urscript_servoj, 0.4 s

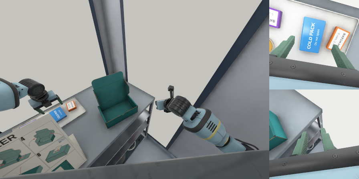R joints 32 36 -36 122 17 -79 41, 484 -204 119, 70 8 -71, 12 -99 0, 32. L joints 105 58 -121 79 84 -60 69, 522 493 97, 19 18 -97, 68 -73 0, 93. Torso joints 517. Base. Head -5 42. Camera 96 -7 598, 74 -6 -67, -9 -100 0
servoj([0.5504, 0.6359, -0.6337, 2.1307, 0.2984, -1.3852, 0.7165]) # right
rq_move(180) # right
servoj([1.8281, 1.0046, -2.1116, 1.3841, 1.4610, -1.0523, 1.2029]) # left
rq_move(38) # left
set_torso([0.517])
set_base([0.000, 0.000, 0.0000])
set_head([-0.0856, 0.7338])

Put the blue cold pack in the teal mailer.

servoj([0.5496, 0.6356, -0.6345, 2.1294, 0.2977, -1.3843, 0.7166]) # right
servoj([1.7934, 1.0004, -2.1087, 1.3346, 1.4677, -1.0203, 1.1662]) # left
set_base([0.000, 0.000, -0.0002])
